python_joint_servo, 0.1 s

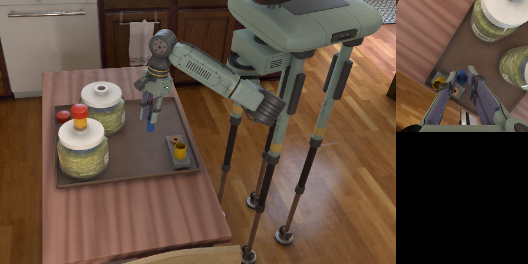R joints -70 110 59 106 -110 -107 119, 654 98 178, 17 6 -98, 31 -95 0, 23. Torso joints 588. Base. Camera 1155 1118 1060, -43 -64 -64, -86 50 9
arm.servo_j([-1.228, 1.923, 1.026, 1.843, -1.919, -1.874, 2.071])
arm.gripper.move(0.023)
torso.move(0.588)
base.move(0.000, 0.000, 0.000)

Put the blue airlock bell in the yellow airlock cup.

arm.servo_j([-1.389, 1.903, 1.007, 1.949, -1.959, -1.852, 2.054])
arm.gripper.move(0.018)
